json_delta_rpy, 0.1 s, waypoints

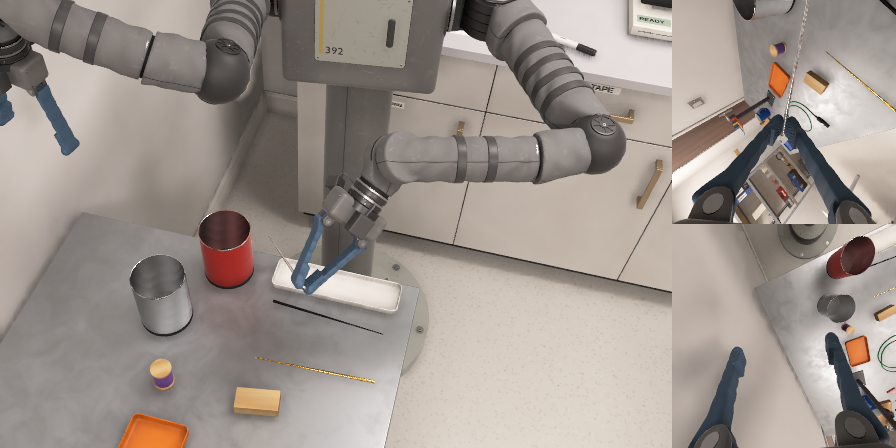R 447 -509 390, 0 0 -100, 37 93 0, 124. L 595 -44 253, 60 -51 -62, -2 76 -65, 4. Camera 1302 53 1267, -64 -4 -77, -11 99 3

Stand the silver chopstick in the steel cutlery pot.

{"right": {"position": {"x": -0.1, "y": -0.1, "z": 0.0}}, "left": {"position": {"x": -7.7, "y": -67.3, "z": 43.2}, "rotation": {"roll": -0.5, "pitch": -12.6, "yaw": -13.5}, "grip": 0.00}}
